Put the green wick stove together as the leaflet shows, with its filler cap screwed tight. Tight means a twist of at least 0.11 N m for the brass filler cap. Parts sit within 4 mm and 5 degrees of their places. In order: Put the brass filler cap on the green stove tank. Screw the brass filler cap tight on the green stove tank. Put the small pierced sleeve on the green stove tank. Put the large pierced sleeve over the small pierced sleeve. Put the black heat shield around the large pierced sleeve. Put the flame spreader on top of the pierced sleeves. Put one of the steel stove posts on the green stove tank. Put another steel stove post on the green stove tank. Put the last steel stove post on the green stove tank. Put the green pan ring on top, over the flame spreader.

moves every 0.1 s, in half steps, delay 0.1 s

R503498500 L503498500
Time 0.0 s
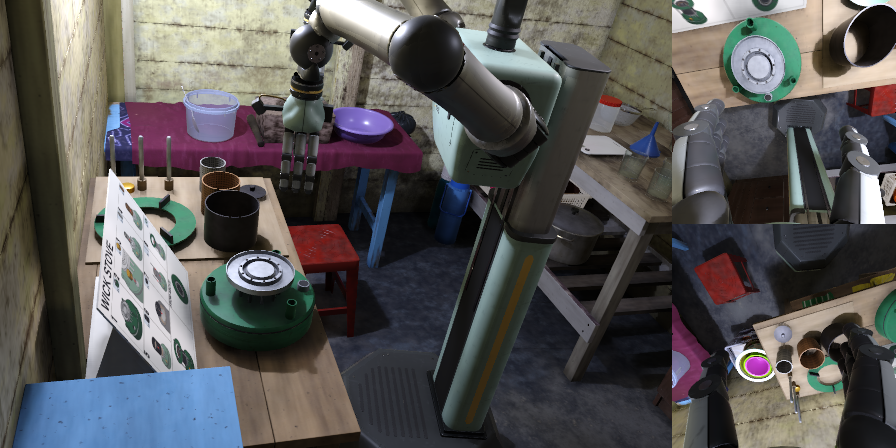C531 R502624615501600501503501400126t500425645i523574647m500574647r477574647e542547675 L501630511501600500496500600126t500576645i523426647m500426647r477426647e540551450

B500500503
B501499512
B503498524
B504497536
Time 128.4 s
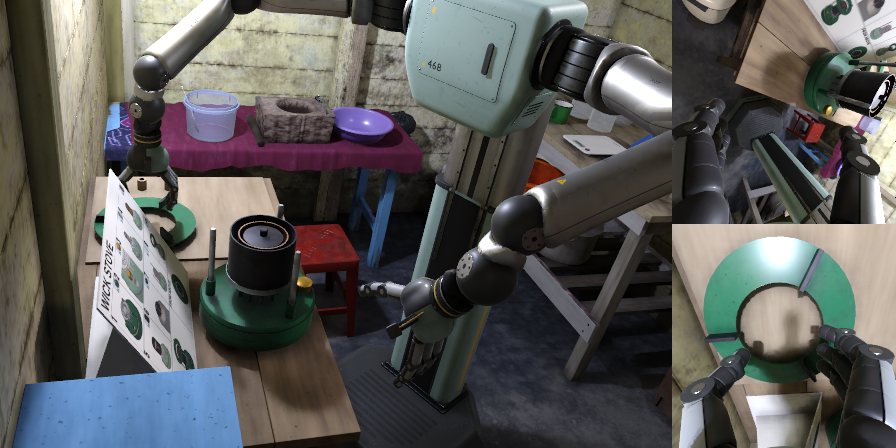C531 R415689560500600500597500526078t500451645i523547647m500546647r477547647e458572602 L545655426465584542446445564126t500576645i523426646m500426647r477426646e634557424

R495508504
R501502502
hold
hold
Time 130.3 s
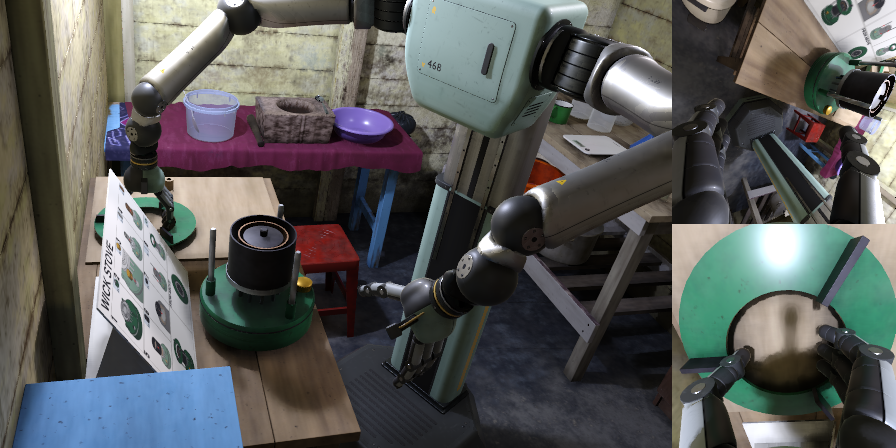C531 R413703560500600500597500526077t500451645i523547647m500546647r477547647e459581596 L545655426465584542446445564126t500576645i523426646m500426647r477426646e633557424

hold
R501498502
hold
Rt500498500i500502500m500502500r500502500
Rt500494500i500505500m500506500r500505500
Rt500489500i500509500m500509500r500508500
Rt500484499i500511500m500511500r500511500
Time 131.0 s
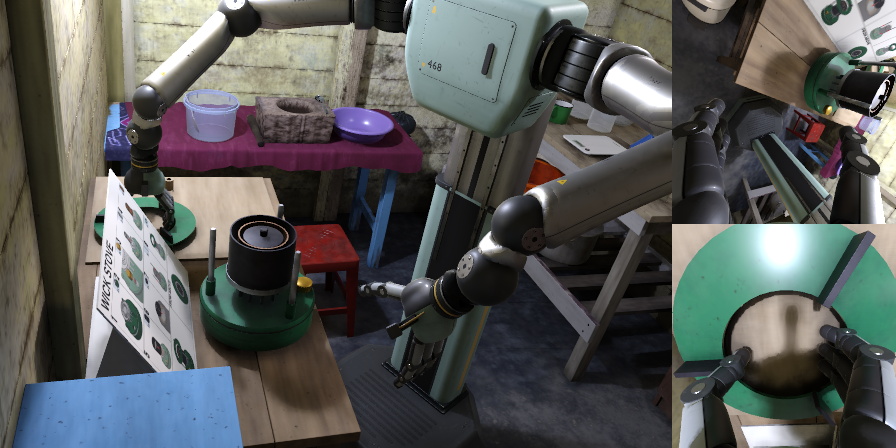C531 R414704560499600500597501526085t500448645i523551647m500551647r477551647e459582596 L545655426465584542446445564126t500576645i523426646m500426647r477426646e633557424

Rt500482498i500512500m500512500r500512500
Rt500478497i500513500m500512500r500512500
Rt500478495i500516498r500514499
Ri500521497m500509499r500517498
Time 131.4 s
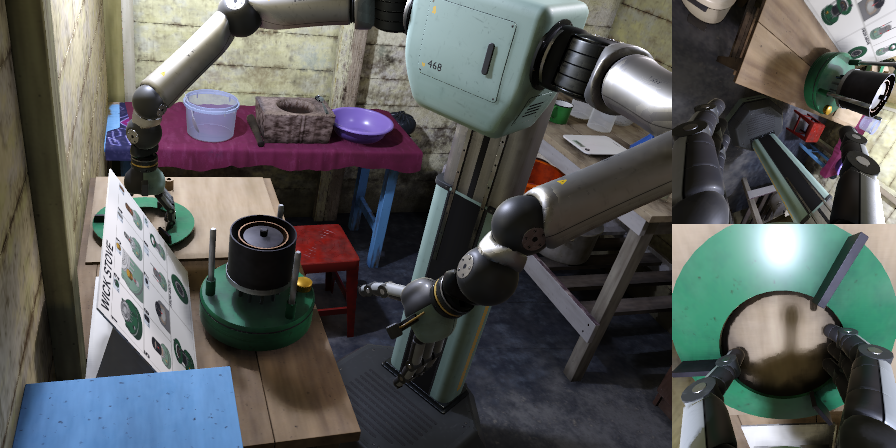C531 R414703560500600500597500526100t500442647i523553649m500559648r477555649e459582596 L545655426465584542446445564126t500576645i523426646m500426647r477426646e633557424

Rt500478493i500524495m500510498r500519496
Ri500526494m500512497r500522495
Rt500475492i500528492m500513497r500523494
Rt500474491i500530491m500514496r500525492
Rt500472490i500532489m500514496r500526491
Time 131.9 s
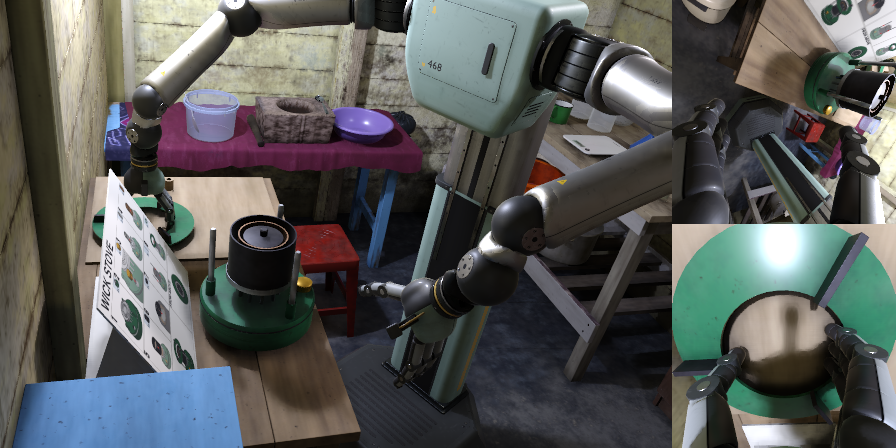C531 R413703560499600500597501526099t500445648i523556650m500562648r477558650e459581596 L545655426465584542446445564126t500576645i523426646m500426647r477426646e633557424

Rt500470489i500533488m500515495r500527490
Rt500468488i500535487r500528489
Rt500467487i500536485m500516494r500530488
Rt500465486i500538484m500517494r500531487
Rt500463484i500539482m500518493r500533486
Rt500461483i500541481m500518493r500534485
Rt500459482i500543479m500519492r500535484
Rt500455482i500545478m500520492r500537483
Rt500452482i500546477m500521492r500539482
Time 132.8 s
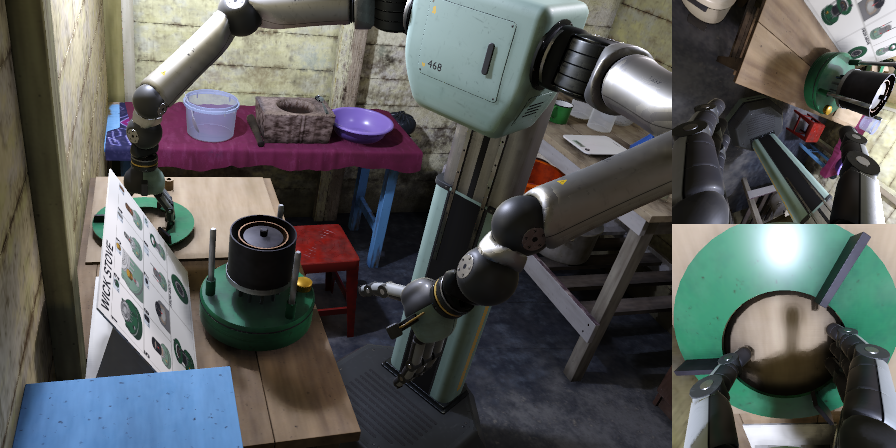C531 R413703560498600500597502526091t500453647i523556650m500562648r477558649e459581596 L545655426465584542446445564126t500576645i523426646m500426647r477426646e633557424

R504498502i500548475m500522491r500541481
R505486503t500449482i500549475m500523491r500542480
R509472505t500449481m500523491r500543479
R519458511t500448480i500548475m500522492r500543479
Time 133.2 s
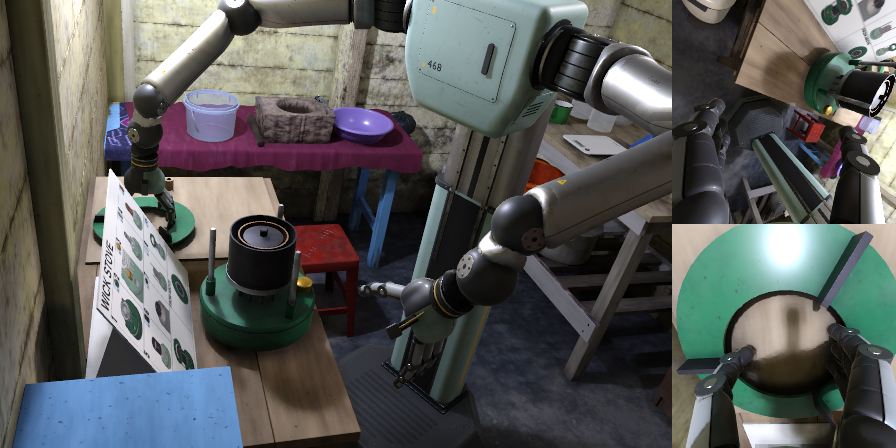C531 R413702561499600500597501526093t500454649i523559649m500565647r477560648e459579598 L545655426465584542446445564126t500576645i523426646m500426647r477426646e633558424

R534450517t500448479m500522492r500543478
R550442512r500543477
R559434497t500445478i500546474r500542477
R564428480m500520491r500543476e502460532
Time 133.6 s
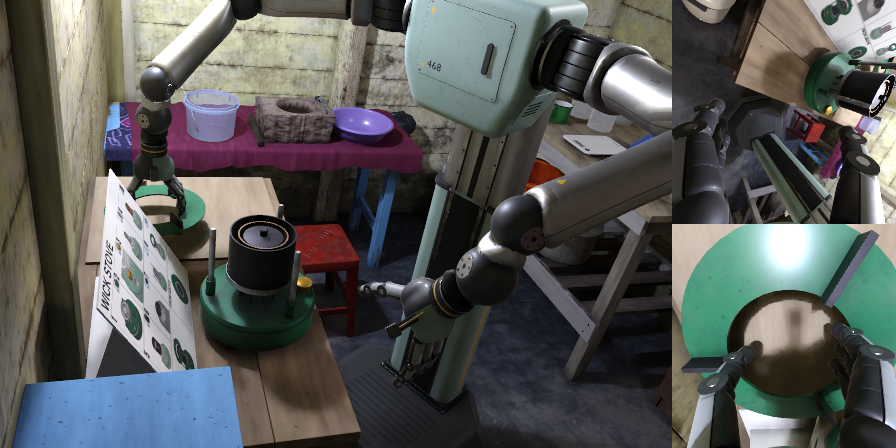C531 R421691563499600500597501526096t500454650i523562649m500568647r477563648e459571610 L545655426465584542446445564126t500576645i523426646m500426647r477426646e634557424

R566424468500500500500e502462522
R568424457e499468508
R566428451m500519491r500543475e498472494
R565430446500500500500
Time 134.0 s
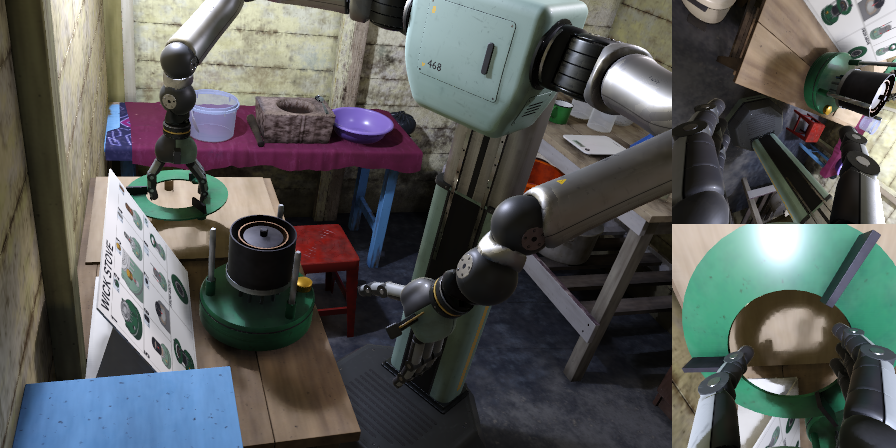C531 R435676555498600500597502526097t500454651i523562648m500568647r477564648e459564614 L545655426465584542446445564126t500576645i523426646m500426647r477426646e634558424

R565430441m500518492
R564434439
R563434438498500501500m500517493
R563438435
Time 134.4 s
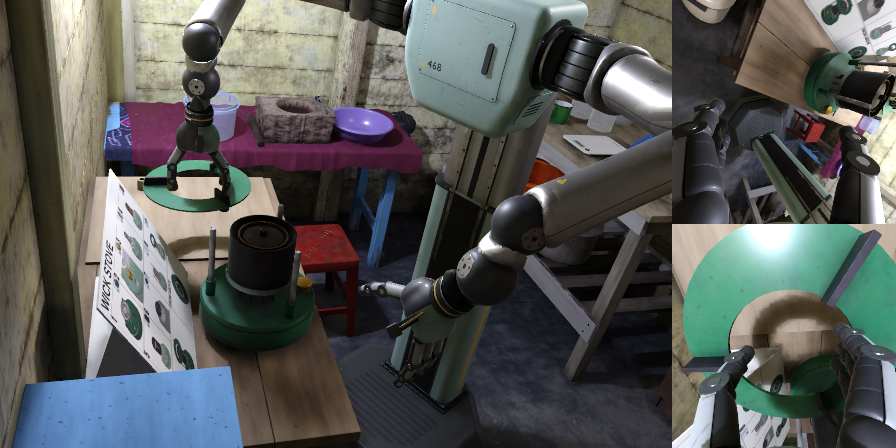C531 R449661543497600499597503526096t500454651i523563648m500569646r477564647e458559609 L545655426465584542446445564126t500576645i523426646m500426647r477426646e633558424

R560440435m500516493e494466441
R561442429e497452426
R560444427500498500500e504444418
R563448425e510444413
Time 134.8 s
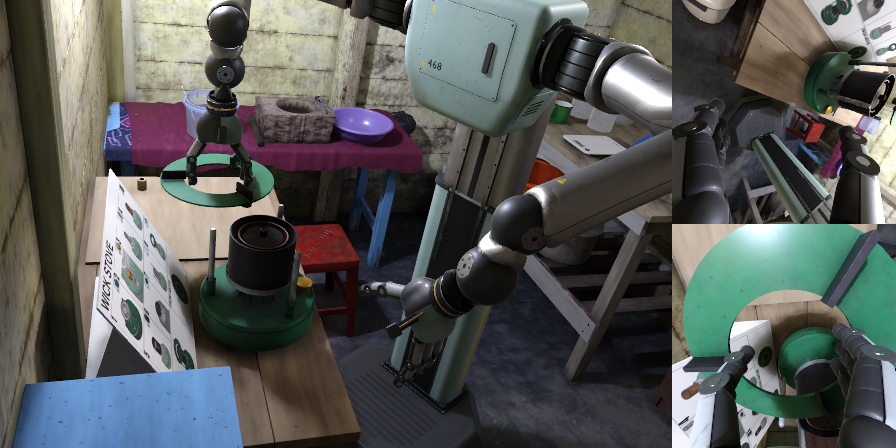C531 R462649528497600499597504526096t500454651i523563648m500569646r477564647e458549594 L545655426465584542446445564126t500576645i523426646m500426647r477426646e633557424

R561452426m500515494e514452415
R561458426498500501500e517464418
R559466426e526460413
R556476428m500514494e529468414
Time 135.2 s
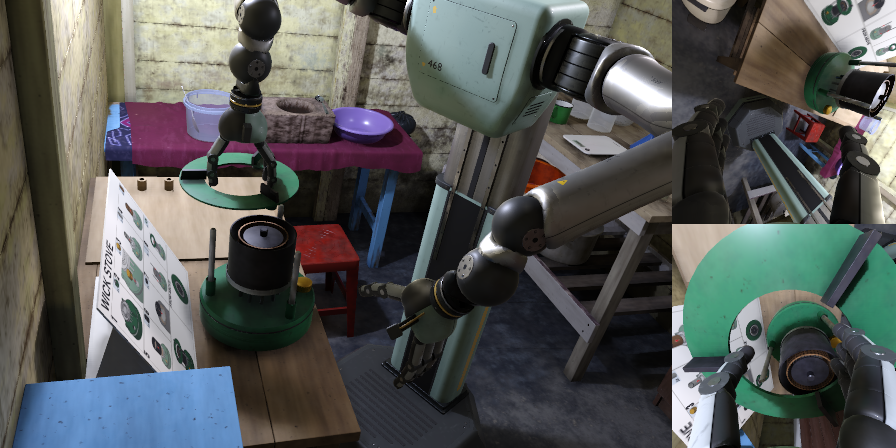C531 R475640511495600499596505526097t500454651i523563648m500569646r477564647e463540576 L545655426465584542446445564126t500576645i523426646m500426647r477426646e633557424

R550488435e526484423
R542506447e521506433
R531520458m500513495
R519530475
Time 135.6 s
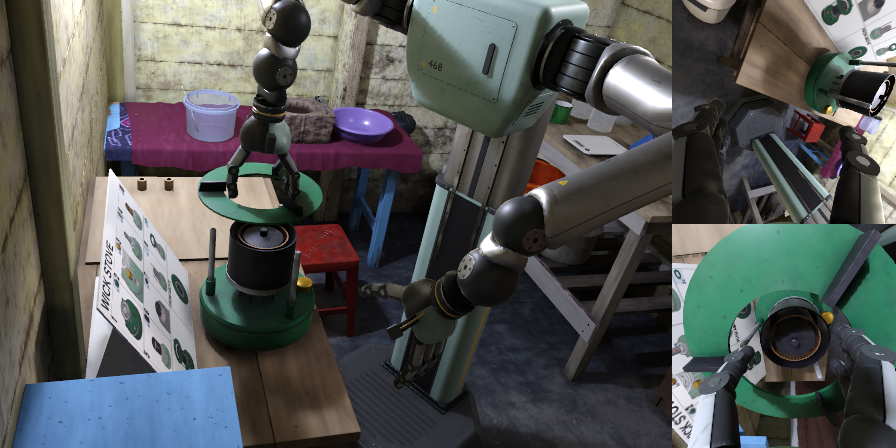C531 R485640497495600499596505526096t500454651i523563648m500569646r477564647e467539562 L545655426465584542446445564126t500576645i523426646m500426647r477426646e633557424

R510532487
R505526496m500512495
R503518500
hold
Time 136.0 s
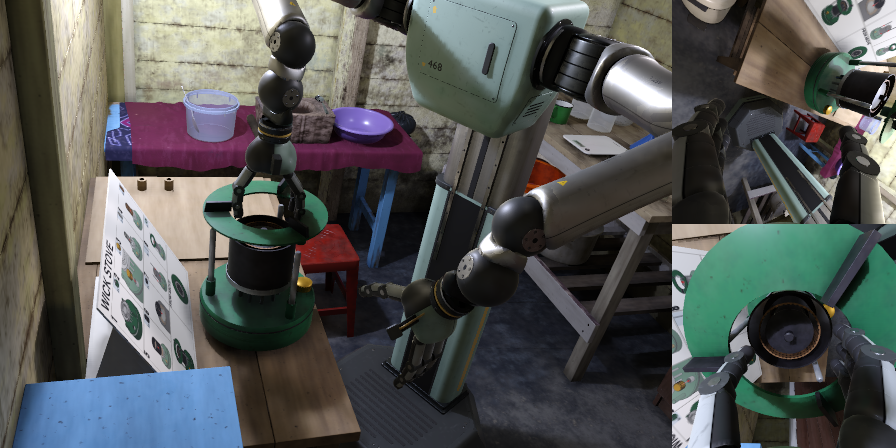C531 R487647494495600499596505526096t500454651i523563648m500569646r477564647e468543558 L545655426465584542446445564126t500576645i523426646m500426647r477426646e633557424

Rm500511496
hold
hold
R499506506500500503500
R499514506m500510497
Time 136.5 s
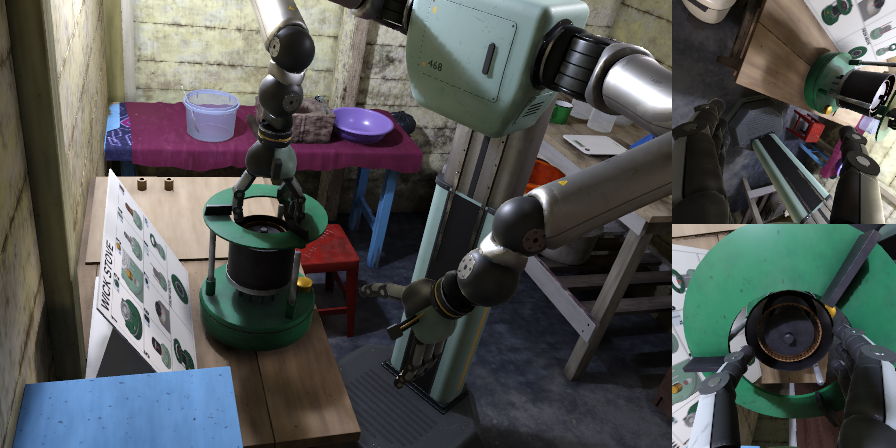C531 R487648494495600498596505526096t500454651i523563648m500569646r477564647e468544558 L545655426465584542446445564126t500576645i523426646m500426647r477426646e634557424

R501514504498500501500
R500510503
R501510504m500509497
R501510504m500508496
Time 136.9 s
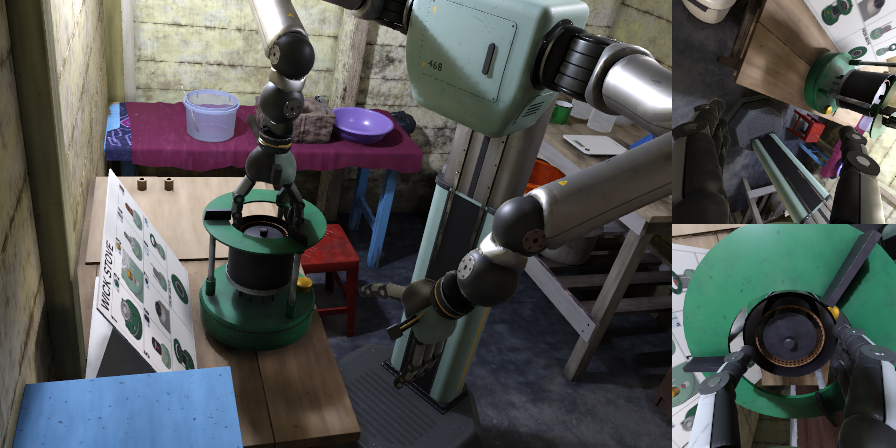C531 R487651494494600498596506526097t500454651i523563648m500569647r477564647e468546557 L545655426465584542446445564126t500576645i523426646m500426647r477426646e633557424

R500508503
R500506503
Rm500508497
R501500504
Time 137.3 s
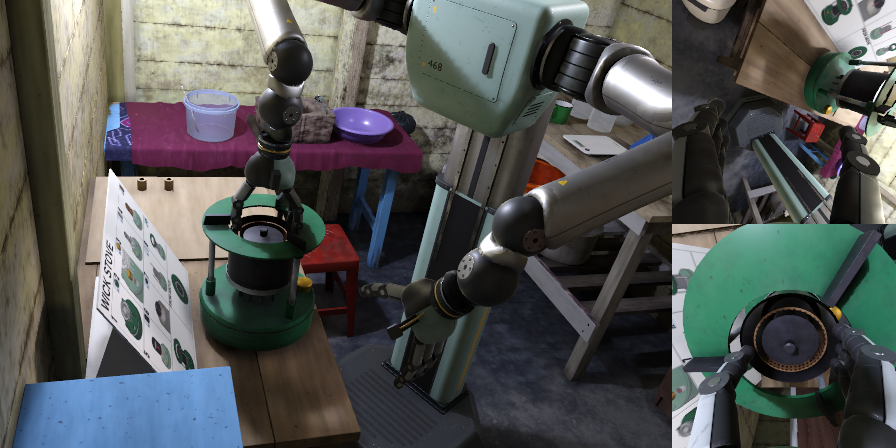C531 R487653494494600498596506526096t500454651i523563648m500568646r477564647e468547557 L545655426465584542446445564126t500576645i523426646m500426647r477426646e633557424

Rm500508497
Rt500446478
Rm500507498
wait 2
R501500507t500450478m500506498
Rt500451478
Rt500452478m500505498
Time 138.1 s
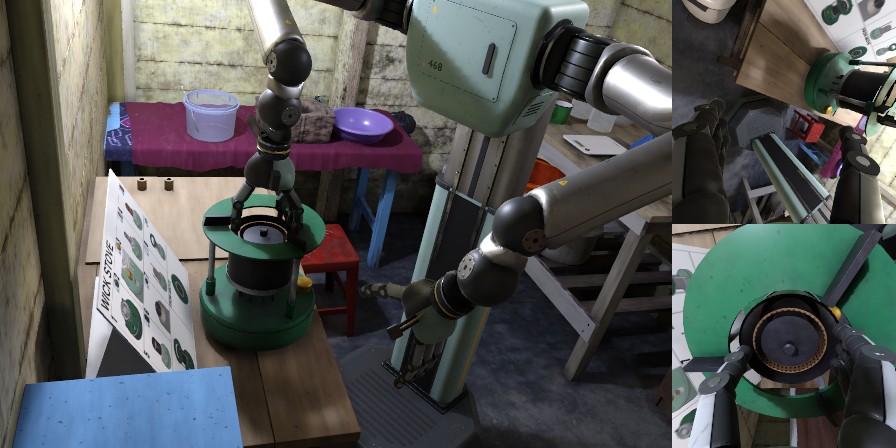C531 R487654495495600498596506526099t500451651i523563648m500569646r477565647e467547557 L545655426465584542446445564126t500576645i523426646m500426647r477426646e633557424

hold
hold
R501498504500500500500t500469492i500514494m500498500r500512495
Rt500478494i500501497m500493500r500499498
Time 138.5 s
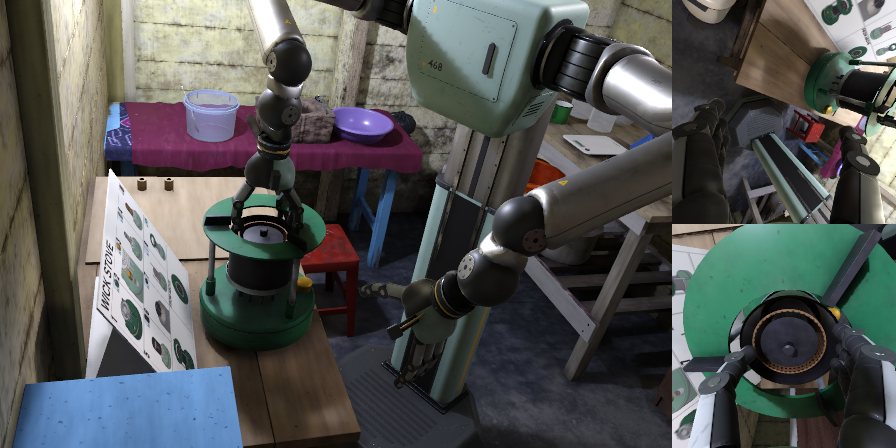C531 R487654495495600499596505526093t500457650i523563648m500568646r477564647e467547557 L545655426465584542446445564126t500576645i523426646m500426647r477426646e633557424

R502496503499500498500t500484495i500495498m500490500r500493499
R503494500499500496500t500490495i500506498m500489500r500491499
R500496500501500494500t500496497i500508499m500489500r500496500
R501494502502500496500t500496498m500494500r500495500
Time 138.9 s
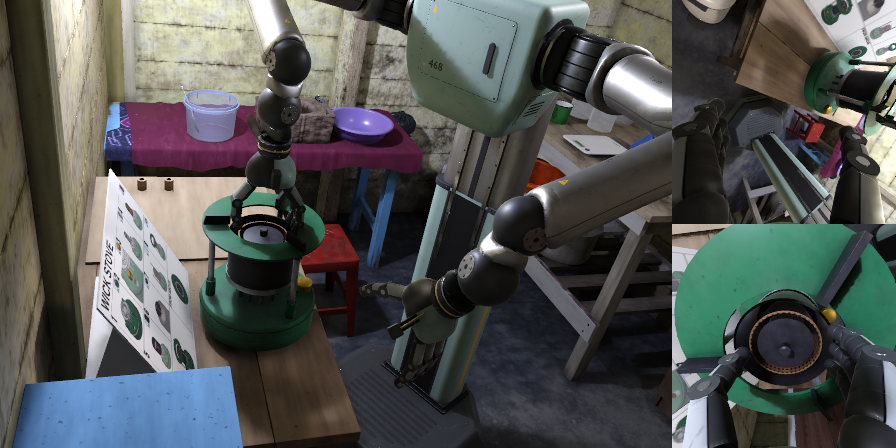C531 R488653495498600499597502526092t500448646i523557647m500557646r477555646e467548558 L545655426465584542446445564126t500576645i523426646m500426647r477426646e633557424

R502482503t500498499m500495500r500496500
R502466503t500499499m500497500r500496500
R504450505t500497500i500502499m500499500r500499500
R505436509t500510500i500494500m500493500r500494500e504462512
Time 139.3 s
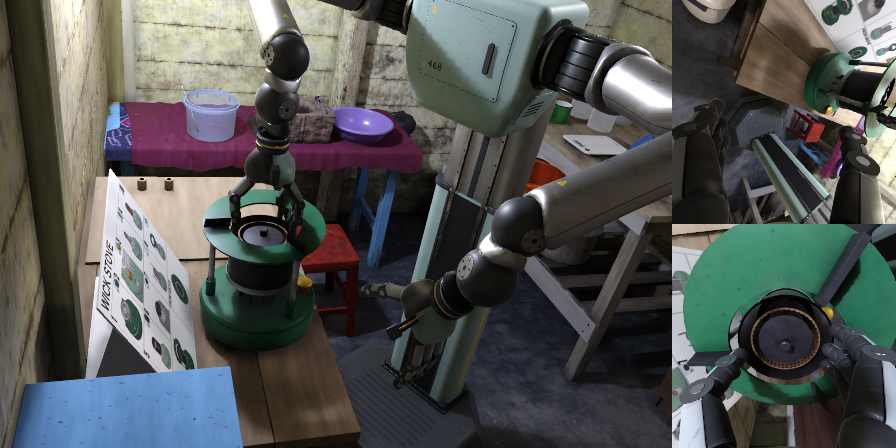C531 R488649495499600499597502526087t500447645i523560648m500551646r477551646e467544559 L545655426465584542446445564126t500576645i523426646m500426647r477426646e634557424

R509428521t500524499i500487501m500487500r500487500e505454519
R512424529t500534496i500481501m500481500r500482500
R513430536t500493499i500502499m500503500r500503500e502456534
R514440537t500485500i500505498m500509500r500509500e508448532
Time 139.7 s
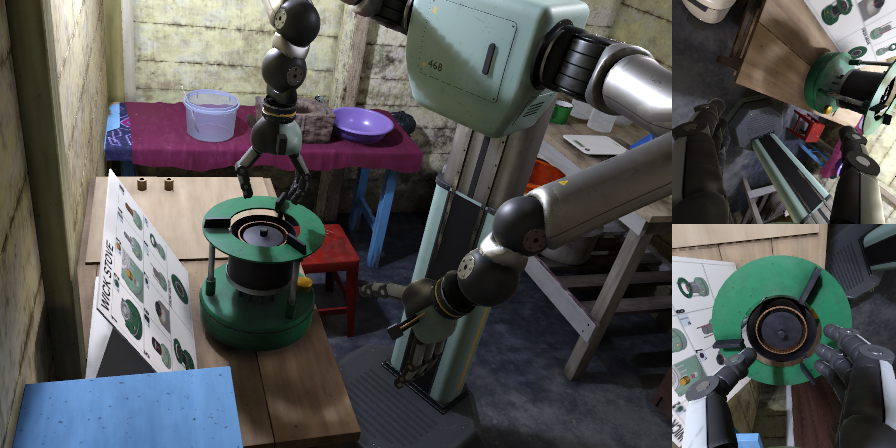C531 R490633499499600499597501526052t500469644i523547648m500538647r477538647e468534566 L545655426465584542446445564126t500576645i523426646m500426647r477426646e633557424

R513452533t500479501i500504499e509454528
R511462527t500496500i500492500m500499500r500499500e504470525
R509472521t500499500i500494500m500499500r500499500
R507480515t500497500i500499500m500502500r500502500
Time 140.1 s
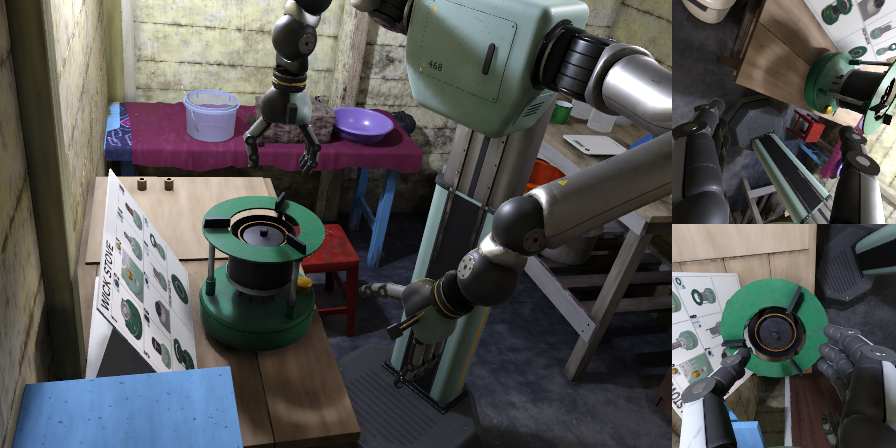C531 R492623505499600499597501526078t500452645i523549647m500547647r477547647e469526572 L545655426465584542446445564126t500576645i523426646m500426647r477426646e633557424

R503492510t500496500
hold
R500498503
hold
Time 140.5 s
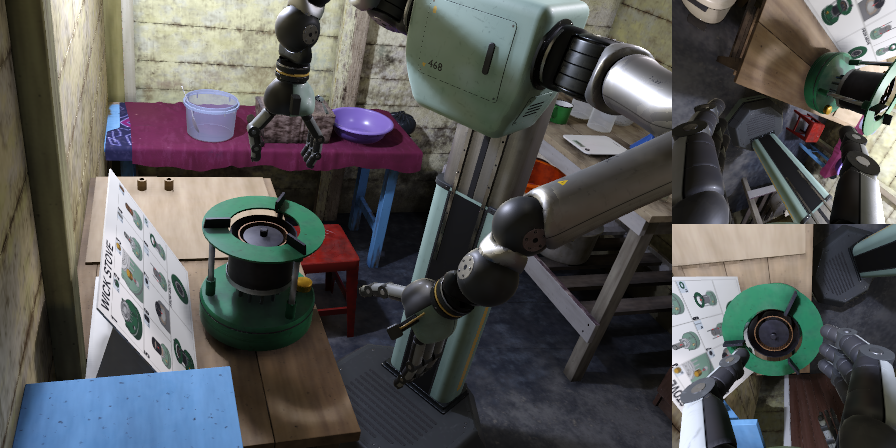C531 R493622507499600500597501526083t500449645i523549647m500550647r477549647e469526572 L545655426465584542446445564126t500576645i523426646m500426647r477426646e633557424

hold
hold
hold
hold
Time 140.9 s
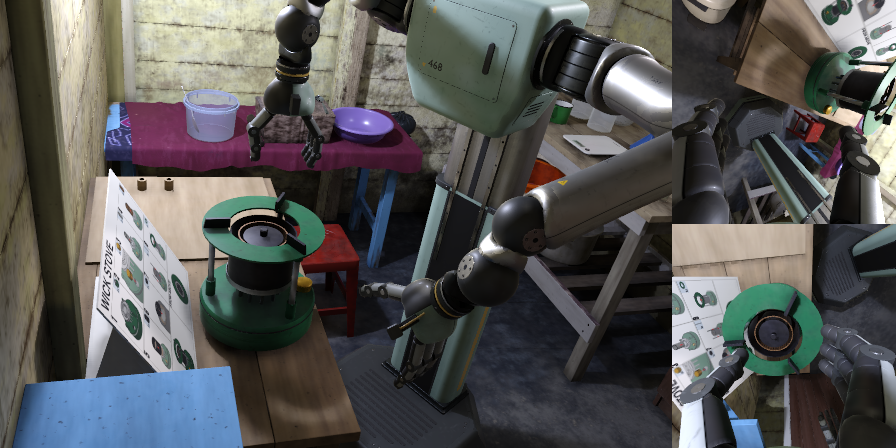C531 R493622507499600500597501526083t500449645i523550647m500550647r477550647e469526572 L545655426465584542446445564126t500576645i523426646m500426647r477426646e633557424

hold
hold
hold
hold
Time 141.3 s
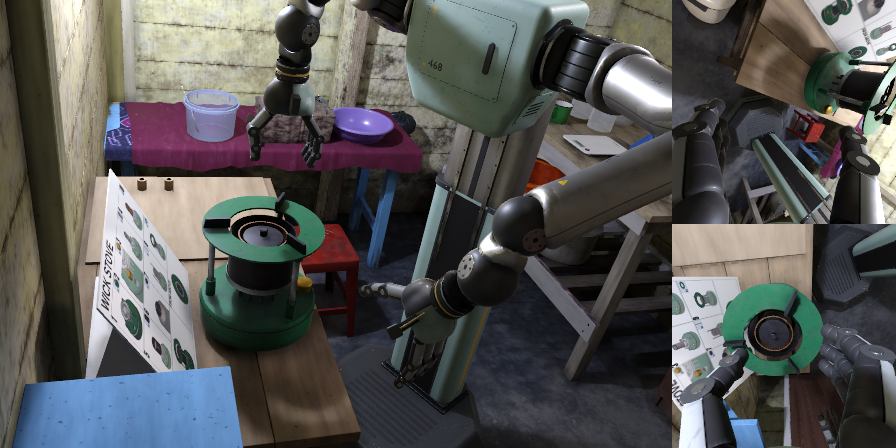C531 R493622507499600500597501526083t500449645i523550647m500550647r477550647e469526572 L545655426465584542446445564126t500576645i523426646m500426647r477426646e633557424

done
